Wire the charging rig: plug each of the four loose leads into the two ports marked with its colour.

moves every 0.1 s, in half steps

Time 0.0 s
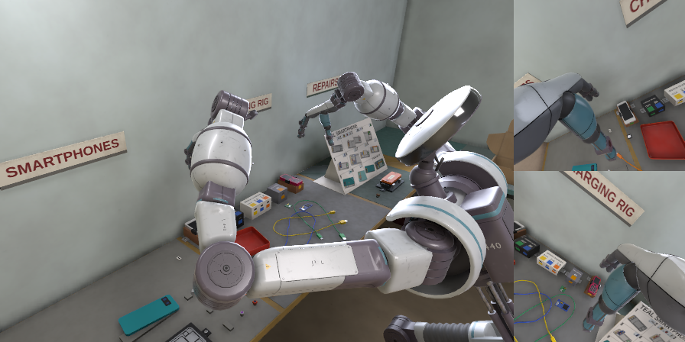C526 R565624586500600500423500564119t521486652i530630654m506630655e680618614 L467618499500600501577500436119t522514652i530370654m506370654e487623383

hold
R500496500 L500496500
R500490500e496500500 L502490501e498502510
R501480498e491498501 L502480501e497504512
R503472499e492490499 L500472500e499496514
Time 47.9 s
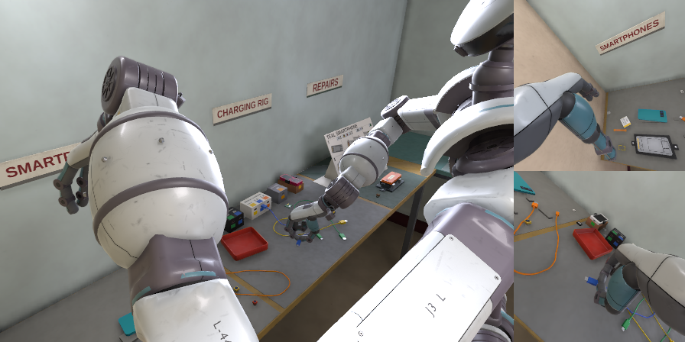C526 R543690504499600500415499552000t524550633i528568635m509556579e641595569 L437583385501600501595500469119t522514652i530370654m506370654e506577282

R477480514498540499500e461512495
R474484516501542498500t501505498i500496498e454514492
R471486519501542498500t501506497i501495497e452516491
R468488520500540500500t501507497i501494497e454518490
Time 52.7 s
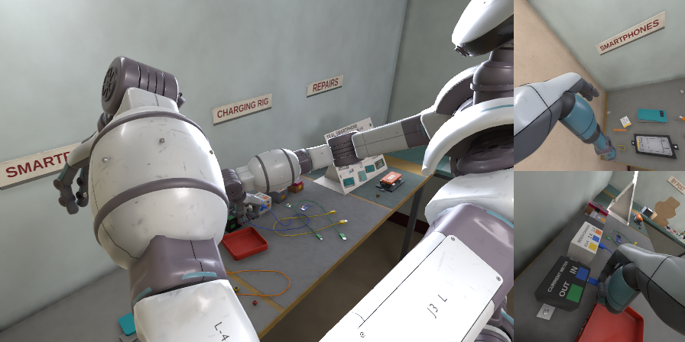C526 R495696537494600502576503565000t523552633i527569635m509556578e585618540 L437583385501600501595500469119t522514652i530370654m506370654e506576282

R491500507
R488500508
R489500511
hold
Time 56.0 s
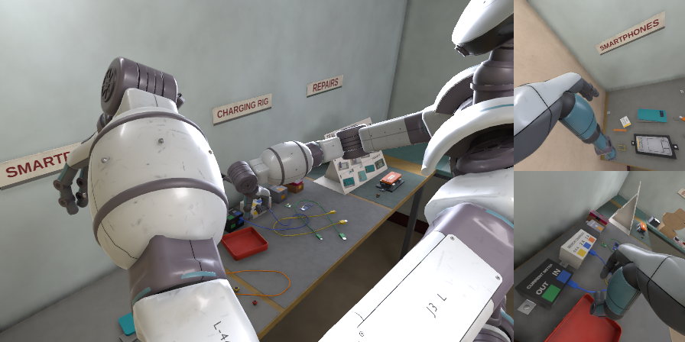C526 R505685534494600501563503577018t524531633i525585635m508554593e595613549 L437583385501600501595500469119t522514652i530370654m506370654e506576282

R545478494500460496500e549470539
R545482496501460498500e549468539
R547484495501460498500e554470537
R552486495501460498500e559472535
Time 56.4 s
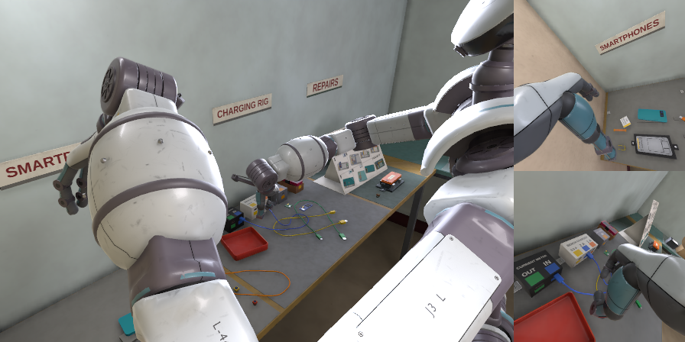C526 R514682533495600500539501592019t524531633i525586636m508554593e606608557 L436583385501600501595500469119t522514652i530370654m506370654e506577282

R552484495501460498500e560470533
R553488496501460498500e563468530
R556490494501462498500e568470529
R557490497501462498500e571468526
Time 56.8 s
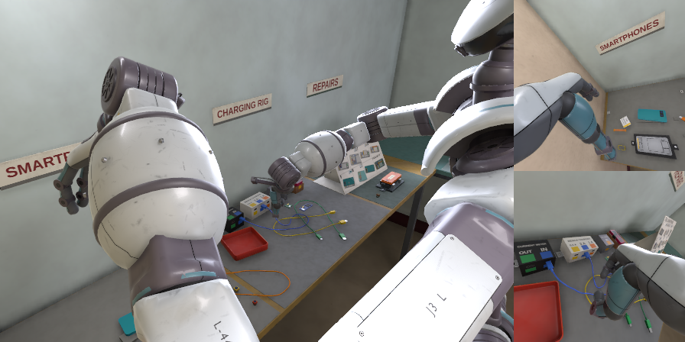C526 R525679532496600501512500599019t524531633i525586636m508554593e618601563 L437583385501600501595500469119t522514652i530370654m506370654e506576281

R560494496501460498500e574468525
R557494497500460500500
R560496496500460500500
R562498497500460500500
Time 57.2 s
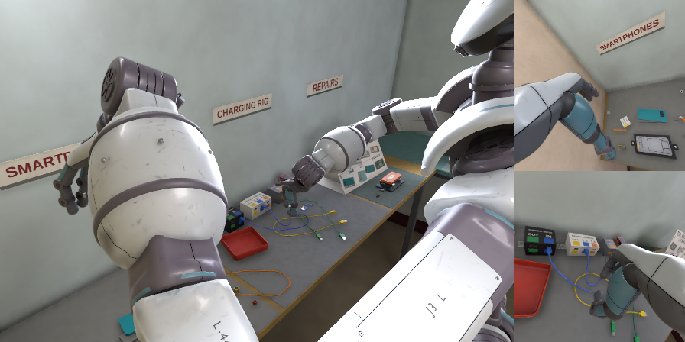C526 R537678532497600500484499599019t524531633i525586636m508554593e634595568 L436583385501600501595500469119t522514652i530370654m506370654e506576282

R560498496500460500500
R560500496500460500500
R559500498502460501500
R558502500502460501500
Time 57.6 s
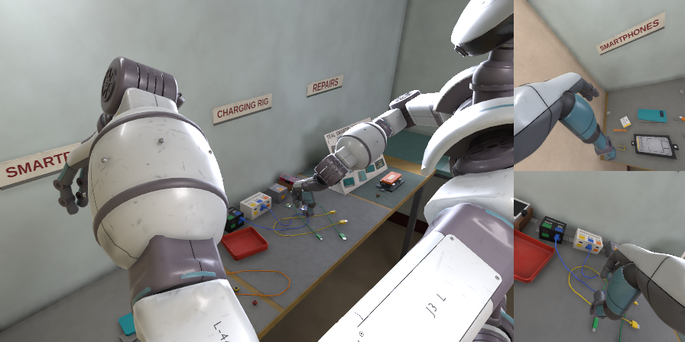C526 R549678531498600501457498590019t524531633i525586636m508554593e651588570 L436583385501600501595500469119t522514652i530370654m506370654e506576281

R555504503500460500500
R550508505500460500500
R546508508500462500500
R540510512501462503500
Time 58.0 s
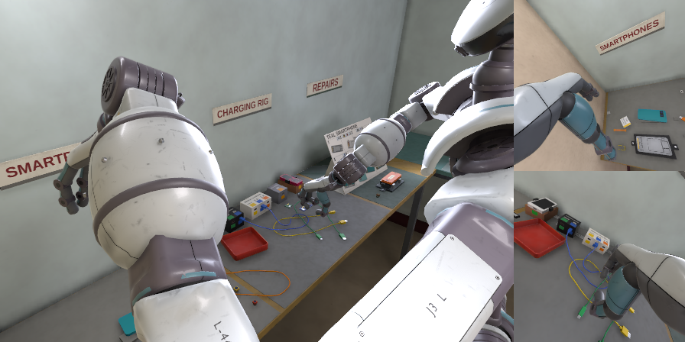C526 R559679532498600501433497575019t524531633i525586636m508554593e668581569 L437583385501600501595500469119t522514652i530370654m506370654e506576281

R536512517501460503500
R533514520499460502500
R530514523500460500500
R529514520500460500500
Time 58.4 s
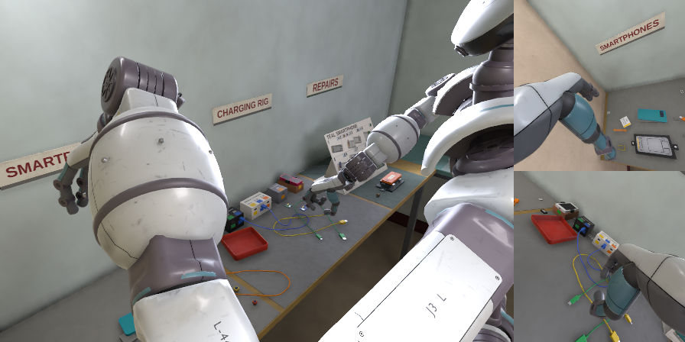C526 R566681535497600502415497553019t524531633i525586636m508554593e681573567 L437583385501600501595500469119t522514652i530370654m506370654e506576282

R531516514499460502500
R536520508499460502500
R540522503499460502500
R540522497499460502500
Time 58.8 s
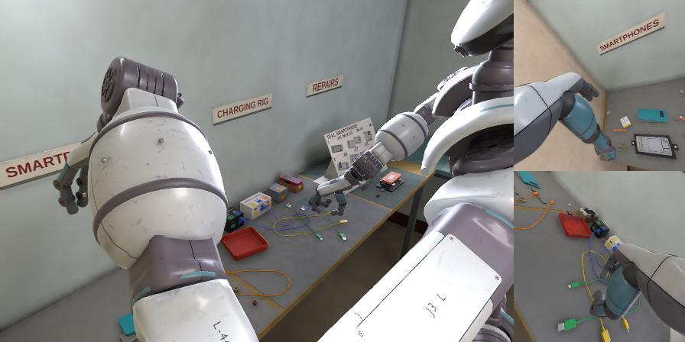C526 R573685537496600501404496527019t524531633i525586636m508554593e690567564 L436583385501600501595500469119t522514652i530370654m506370654e506576282

R541522495499460502500
R542526487499460502500
R542530482499462502500
R539534477499466502500
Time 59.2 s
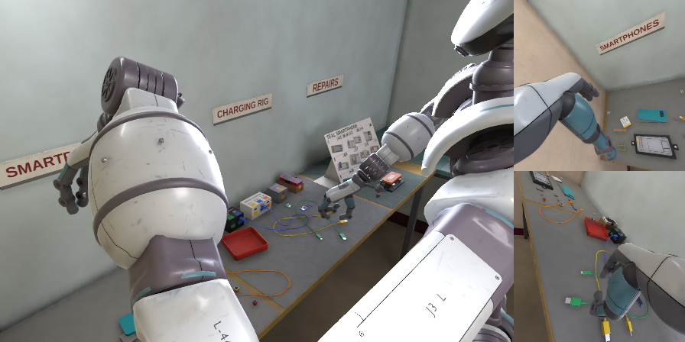C526 R581689535495600500400495502019t524531633i525586636m508554593e694564563 L437583385501600501595500469119t522514652i530370654m506370654e506576282

R538536476499472502500
R528530479500478500500
R519520486500486500500
R509510493
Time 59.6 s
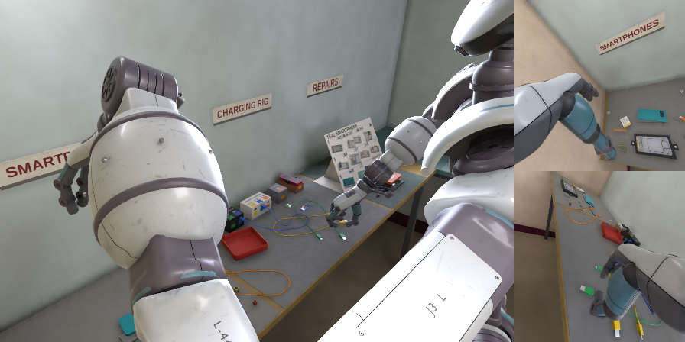C526 R588696530494600500402494483019t524531633i525586636m508554593e694565563 L437583385501600501595500469119t522514652i530370654m506370654e506576282

hold
hold
hold
R500506500
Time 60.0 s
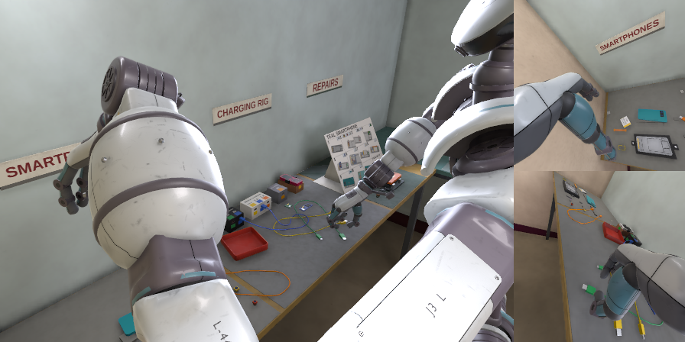C526 R588696530494600499402494482019t524531633i525586636m508554593e694565563 L436583385501600501595500469119t522514652i530370654m506370654e506576282

R500514500
R501528498
R501536498500502500500
R501538498
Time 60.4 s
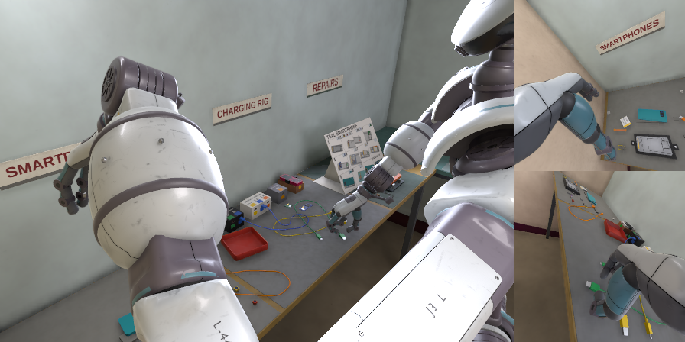C526 R588702530494600499402494483019t524531633i525586636m508554593e692568563 L436583385501600501595500469119t522514652i530370654m506370654e506576282

R500532500
R498524499
R500518500
R500510500
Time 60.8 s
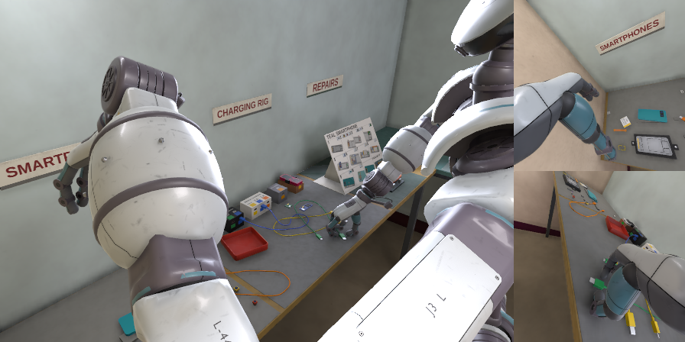C526 R588706530494600500402494483018t524531632i525586635m508554593e690571564 L437583385501600501595500469119t522514652i530370654m506370654e506576282

hold
hold
hold
Rt501498502
Rt500502502i500496500
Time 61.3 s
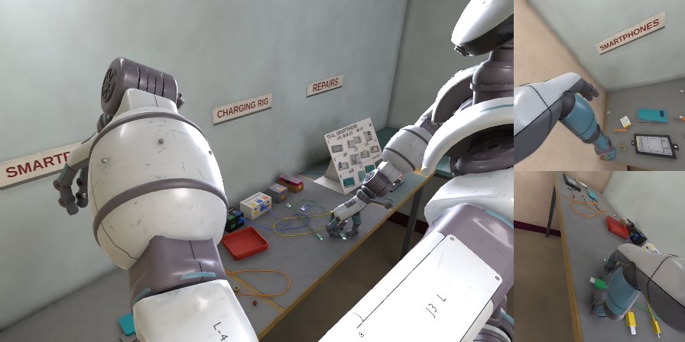C526 R588706529494600500402494483018t524532632i525586635m508554593e689571564 L436583385501600501595500469119t522514652i530370654m506370654e506577282

Rt500504501i500495500
hold
Rt501503501i501495500
Ri501495500
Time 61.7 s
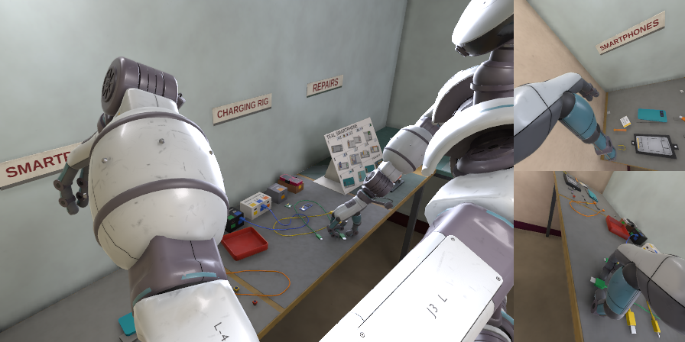C526 R589706529494600500402494483012t523534632i526580635m508554593e690571564 L437583385501600501595500469119t522514652i530370654m506370654e506577282

Rt501502501
Rt500502501i500496500
Rt500503502i500496501
Rt500503502i500496501
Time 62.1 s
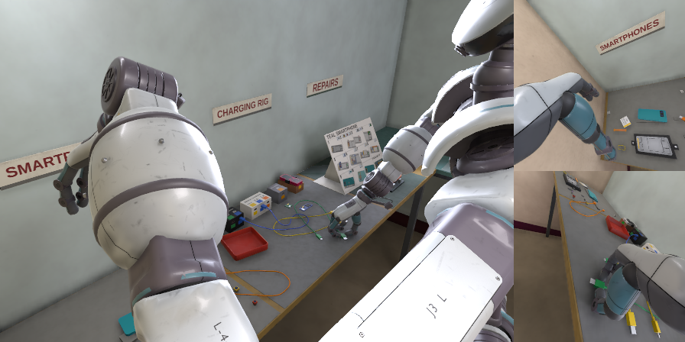C526 R589706529494600500402494483008t524537632i527575635m508554593e689571564 L437583385501600501595500469119t522514652i530370654m506370654e506576282

Rt501503501i501496500
Rt501504501i501495500
Rt501500501i500499500
Rt501501500i500498499m500500498
Rt501503499i500497498m500499496
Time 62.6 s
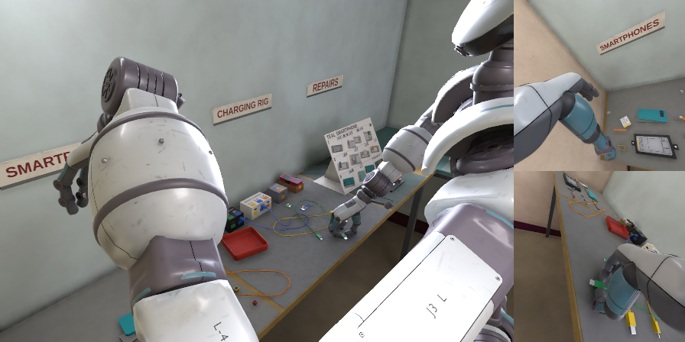C526 R588706529494600499402494483004t524538632i527572635m508554592e689571564 L437583385501600501595500469119t522514652i530370654m506370654e506576282

Rt501504499i501496498
Rt501505499i501495498m500500496
Rm500500496
Rm500500496
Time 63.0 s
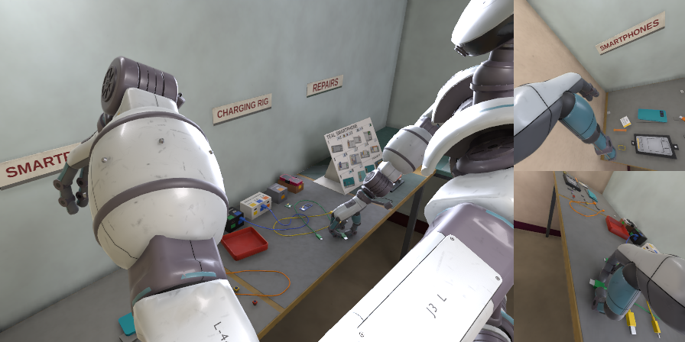C526 R588706529494600500402494483004t524539632i527572634m508554587e689571564 L437583385501600501595500469119t522514652i530370654m506370654e506576282

Rm500500496
hold
Rm500500496
hold
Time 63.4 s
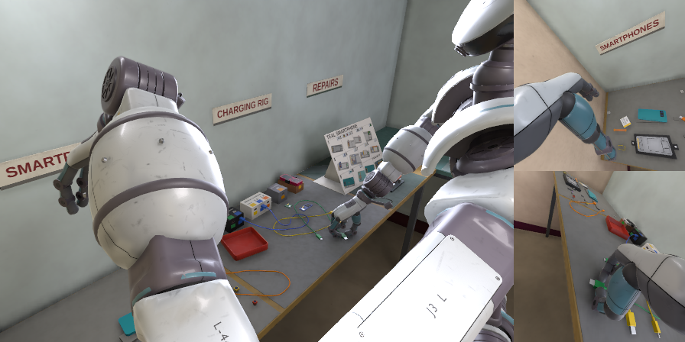C526 R588706529494600500402494483004t524539632i527571634m508554582e689571564 L437583385501600501595500469119t522514652i530370654m506370654e506576282

Rm500501497
hold
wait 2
R499502502
R499498502
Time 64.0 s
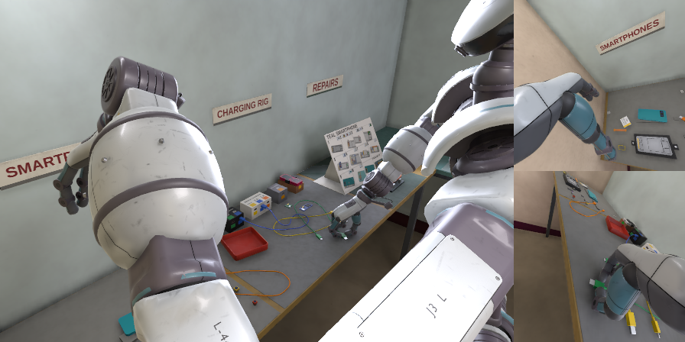C526 R588706530494600499402494483004t524539632i527572635m508555579e689571564 L437583385501600501595500469119t522514652i530370654m506370654e506576282

R497488501
R498478499
R500472500
R502476501
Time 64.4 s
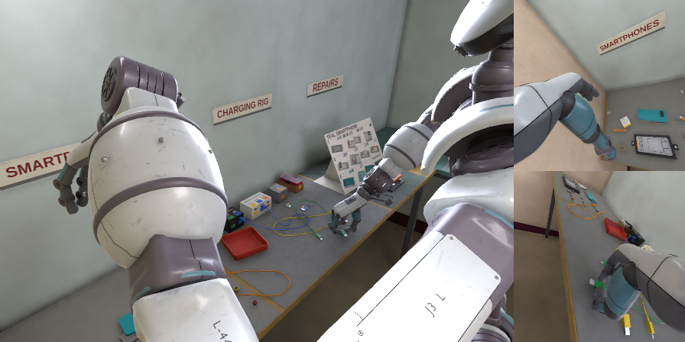C526 R588703530494600500402494483004t524539632i527572635m508555579e691569564 L436583386501600501595500469119t522514652i530370654m506370654e506576282

R501484498
hold
hold
hold
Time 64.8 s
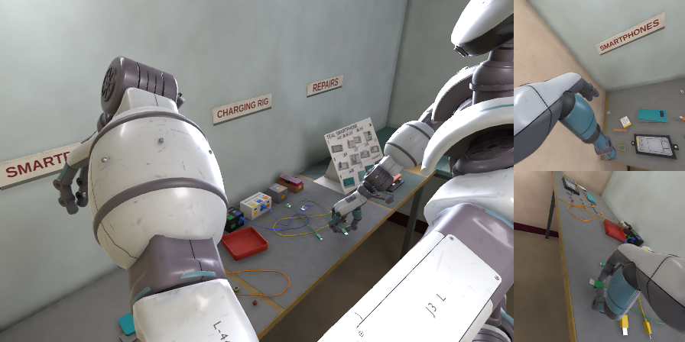C526 R588701529494600499402494483004t524539632i527572635m508555579e692568563 L436583385501600501595500469119t522514652i530370654m506370654e506576282

hold
hold
Rt500506499i501494498m500501499
Rt501509497i502491496m500501500
hold
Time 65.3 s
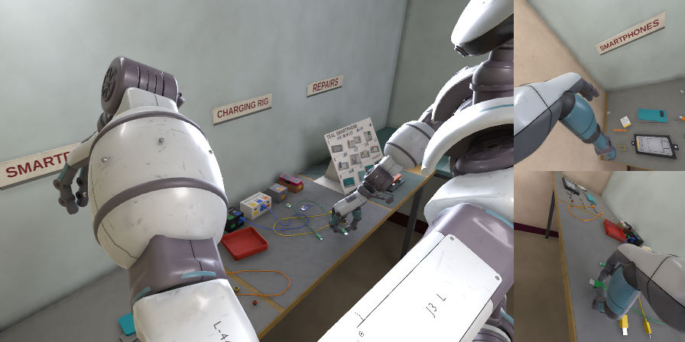C526 R588701529494600500402494483004t524539633i528572636m508556579e692568563 L437583385501600501595500469119t522514652i530370654m506370654e506576282

Rt501511496i502489494
Rm500500499
hold
hold
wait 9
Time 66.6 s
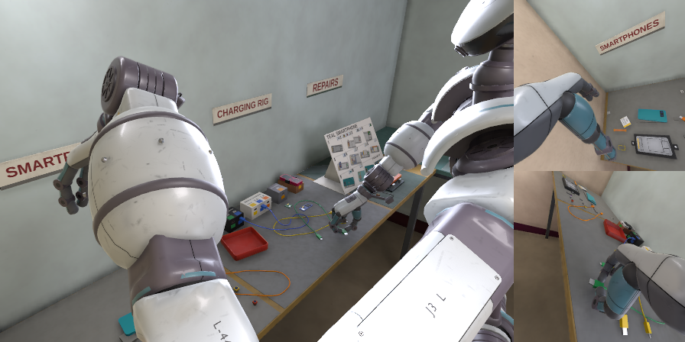C526 R588701529494600499402494483003t524540633i528571636m508556578e692568563 L436583385501600501595500469119t522514652i530370654m506370654e506576282

Re507504499
hold
hold
hold
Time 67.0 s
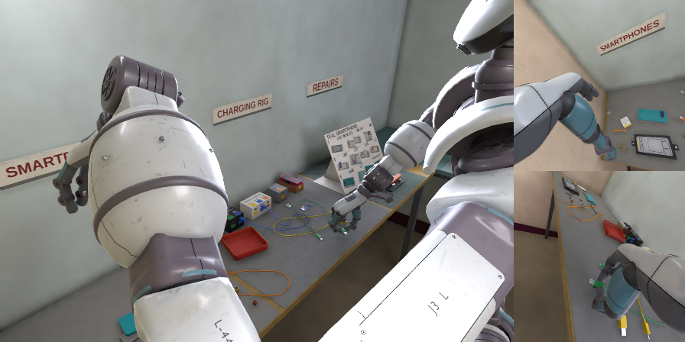C526 R588701530494600500402494483003t524540633i528571636m508556578e693568563 L436583385501600501595500469119t522514652i530370654m506370654e506576281

hold
hold
hold
R506496507
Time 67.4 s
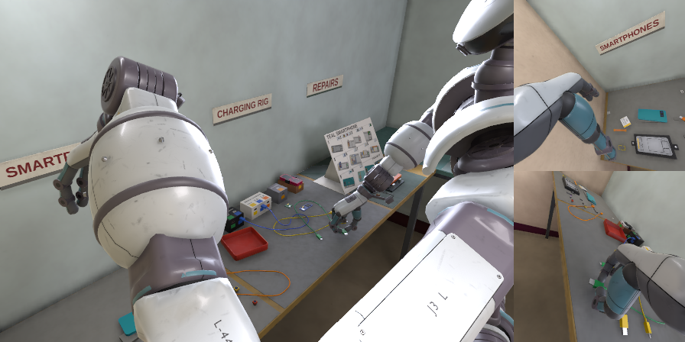C526 R588701530494600500402494483003t524540633i528571636m508556578e693568563 L436583385501600501595500469119t522514652i530370654m506370654e506576282

R513490516500496500500
R525480529500490500500e506456500 Le501500498
R535470542500486500500
R548460554498480499500
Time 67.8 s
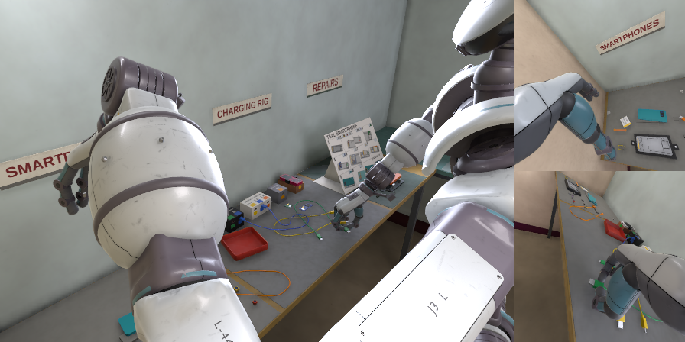C526 R592700532495600499402495481003t524540633i528571636m508556578e694565563 L437583385501600501595499469119t522514652i530370654m506370654e506576281

R552442575499476502500
R560438582500474500500
R558440586500474500500
R545450576500482500500
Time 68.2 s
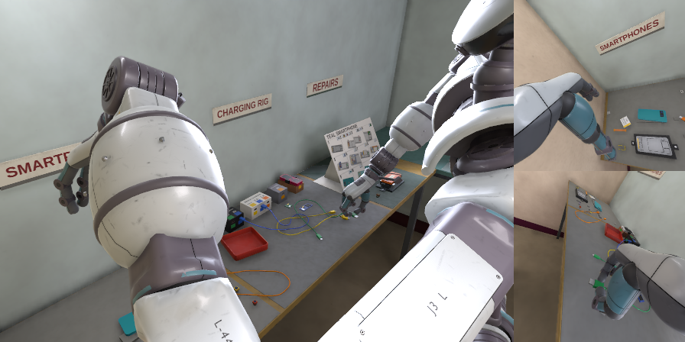C526 R601689546494600499406494467003t524540633i528571636m508556578e693545563 L437583385500600501595500469119t522514652i530370654m506370654e506576281

R537466564498490499500
R536466566498492499500
R533464567500494500500
R528462569500496500500
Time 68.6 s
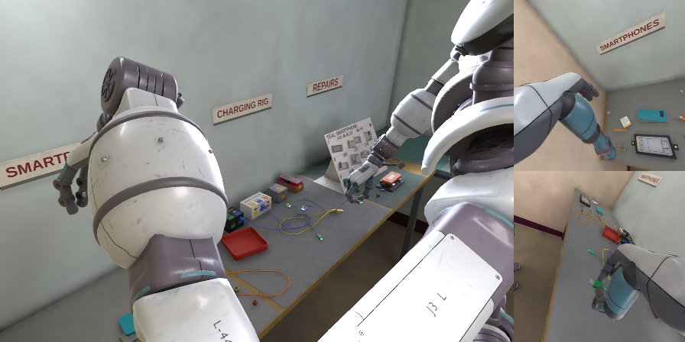C526 R608682559494600498408494461003t524540633i528571636m508556578e691534561 L436583385501600501595500469119t522514652i530370654m506370654e506576281

R521458571
R511456574
R502450576501504498500
R492446579501508498500
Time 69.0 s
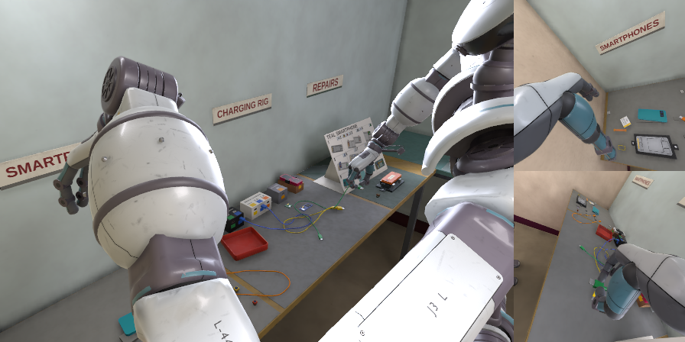C526 R610673574494600498408494461003t524540633i528571636m508556578e689526560 L437583385501600501595500469119t522514652i530370654m506370654e506576281

R488446577501510498500
R485450569500510500500
R487456559500510500500
R489468543
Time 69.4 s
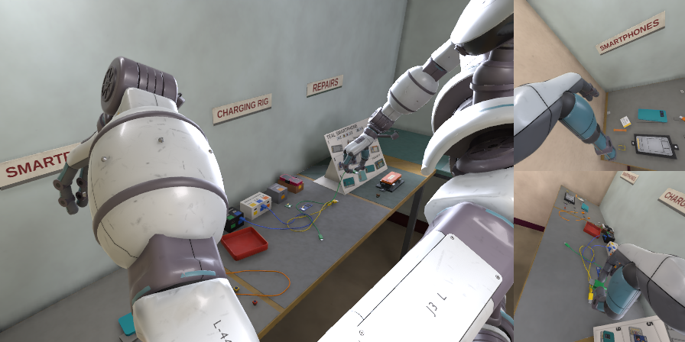C526 R608663587494600498406494467003t524540633i528571636m508556578e686521559 L436583385501600501595500469119t522514652i530370654m506370654e506576281

R493480527500504500500
R497492514
hold
hold
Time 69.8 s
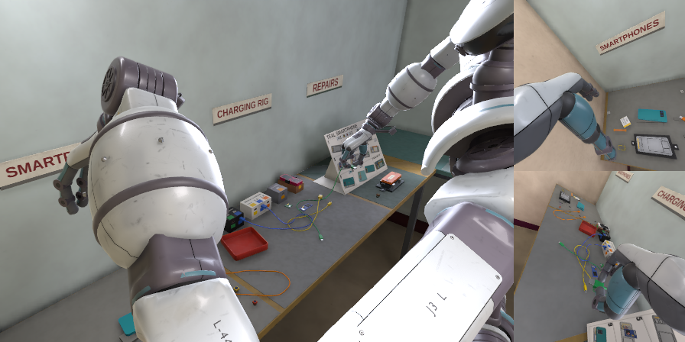C526 R607660592495600498405494469003t524540633i528571636m508556578e685520560 L436583385501600501595500469119t522514652i530370654m506370654e506576281

hold
R500504489502504501500
R501512475502508501500
R504524452500514500500
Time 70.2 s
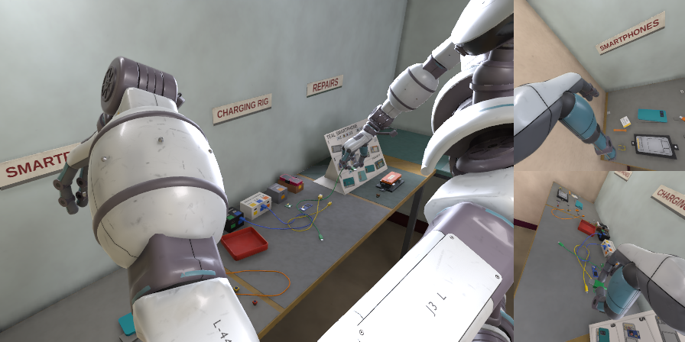C526 R607661590494600499404494472003t524540633i528571636m508556578e687519559 L436583386501600501595500469119t522514652i530370654m506370654e506576281

R505534433500520500500
R502540425500524500500
R501542427501524503500
R501542434499522502500
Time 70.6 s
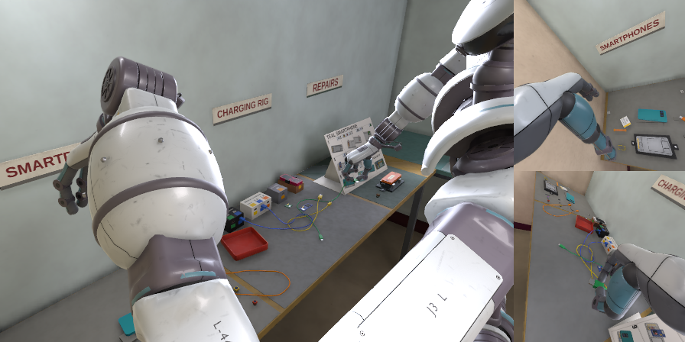C526 R608669574494600500401494489003t524540633i528571636m508556578e694524557 L436583385501600501595500469119t522514652i530370654m506370654e506576281

R500534451500516500500
R499526470500512500500
R497520480500508500500
R497520480500508500500t502510496
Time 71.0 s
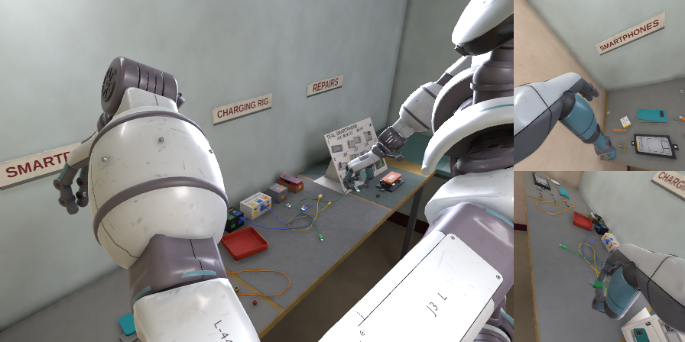C526 R608674569494600500400494497003t524540633i528571636m508556578e701531556 L437583385501600501595500469119t522514652i530370654m506370654e506576281

R497518480500508500500
R499518480502508501500
R499520480502508501500
R498520478500508500500
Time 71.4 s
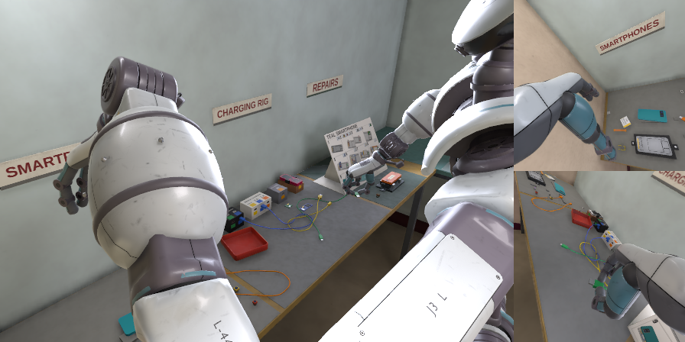C526 R607679564493600501400493503003t525540633i528571636m508556578e706538554 L437583385501600501595500469119t522514652i530370654m506370654e506576281

R499518480500508500500
R499518482500508500500
R498520484500506500500
R499520482500506500500
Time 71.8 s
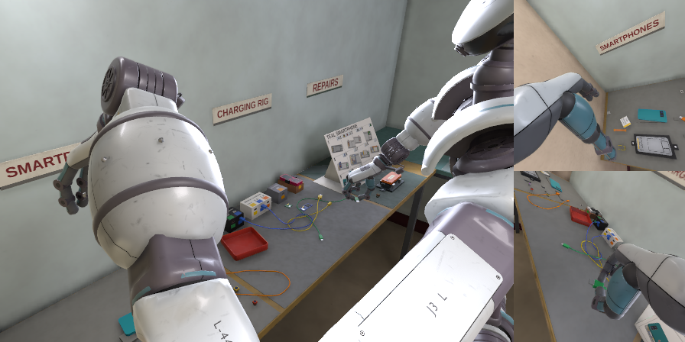C526 R607683560493600501401493508003t525540633i528571636m508556578e712546552 L436583385501600501595500469119t522514652i530370654m506370654e506576281

R499518482500506500500
R498518484500508500500
R498518484500508500500
R498518484500508500500
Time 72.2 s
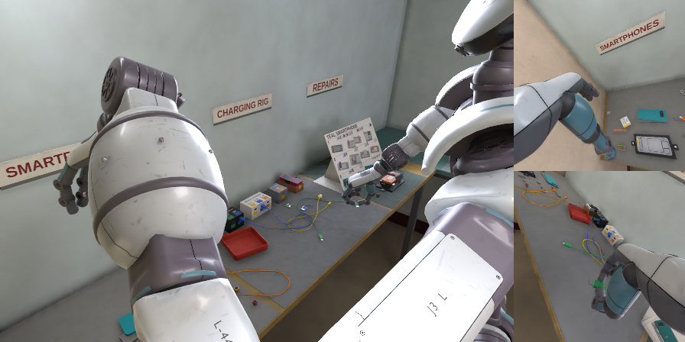C526 R607687557494600501401493513003t525540633i528571636m508556578e716553550 L437583385501600501595500469119t522514652i530370654m506370654e506576281

R499518482500506500500
R497520481502508501500e507530494
R494530478502510501500
R490538477500512500500
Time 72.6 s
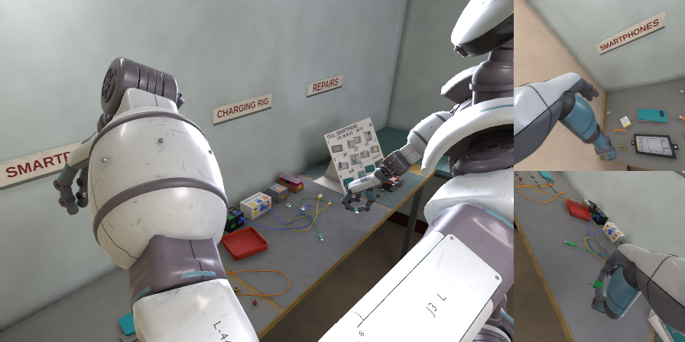C526 R606691553494600502402493518003t525540633i528571636m508556578e717560549 L437583385501600501595500469119t522514652i530370654m506370654e506576281

R490540477500514500500e489542506
R491540479500514500500e479530515
R493544484500510500500e460510531
R495544491500506500500e441502541
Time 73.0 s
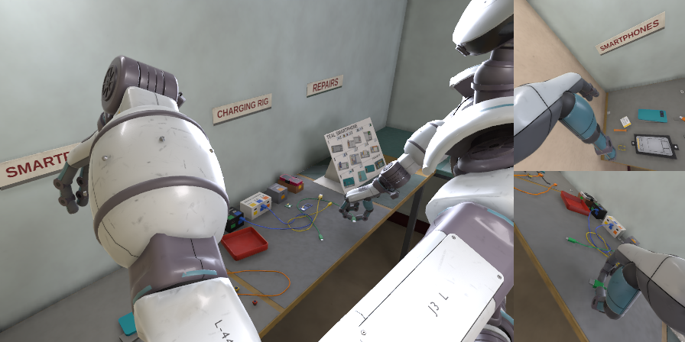C526 R604701549494600503404493527003t525540633i528571636m508556578e713566552 L437583385500600501595500470119t522514652i530370654m506370654e506576281

R499540493500502500500e444496538
R497526497e460498525
Re479500515
R503504499
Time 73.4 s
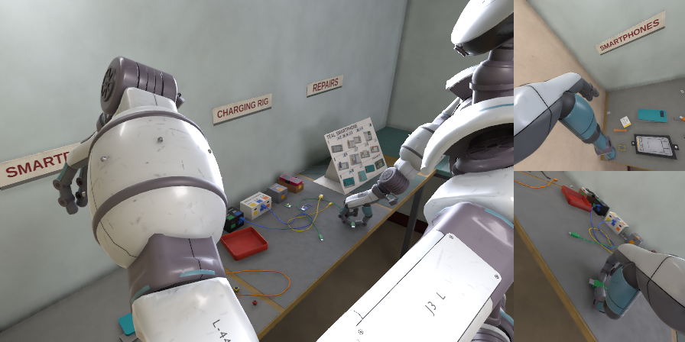C526 R604705548493600503404493528003t525540633i528571636m508556578e704566557 L436583386501600501595500469119t522514652i530370654m506370654e506576281

R500500500
hold
hold
Rt501508497i500492496
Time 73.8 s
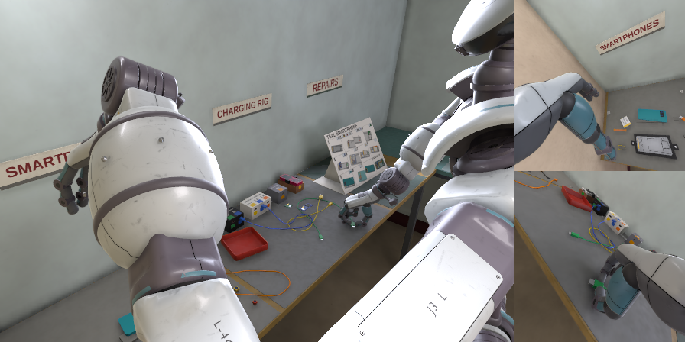C526 R604706548494600503404493528003t525540633i528571636m508556578e704566557 L436583385501600501595500469119t522514652i530370654m506370654e506576281

Rt500503499i500497499
Rt500499500i501500500
Ri501501500
Rt500499500
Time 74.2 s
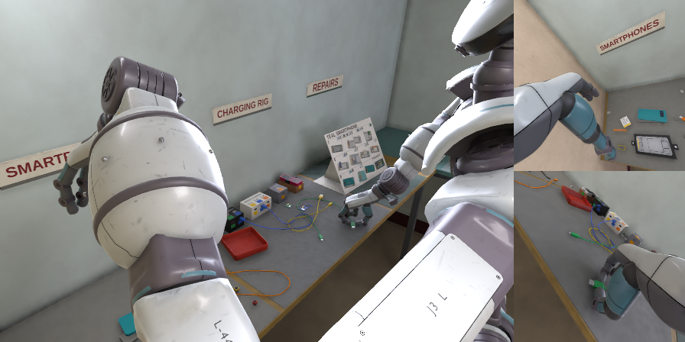C526 R604705548493600503404493528006t524538633i528573636m508556578e704566557 L437583385501600501595500469119t522514652i530370654m506370654e506576281

Rt500499500i500501500
Rt500497499i500503499
Rt500492502i499509499m500499504
Rt500491501i498512500m500498508
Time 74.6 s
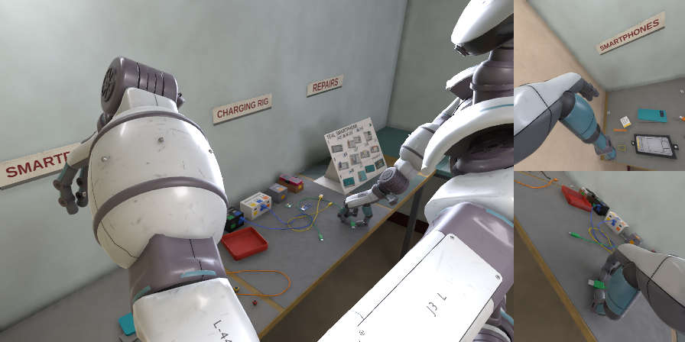C526 R604705548493600503404493528014t524532634i527579635m508555581e704566557 L436583385501600501595500469119t522514652i530370654m506370654e506576281

Rt500494500i498509500m500498509
Rt500498499m500500509
Rt500501500
Rt500502500m500501504
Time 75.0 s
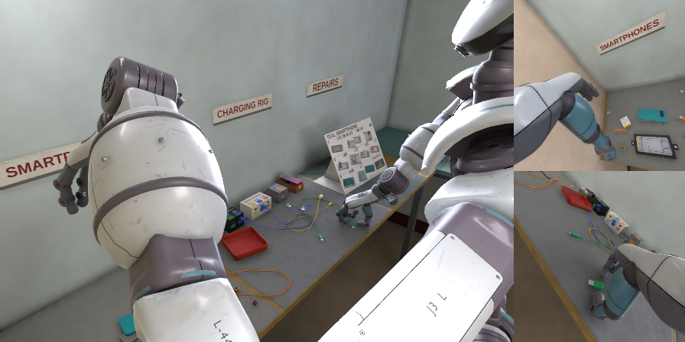C526 R604706548494600503404493528020t524530633i526586635m508554591e704566557 L436583385501600501595500469119t522514652i530370654m506370654e506576281

Rm500500502
R500498500
R500490500
R501482498
R501468498e523484486
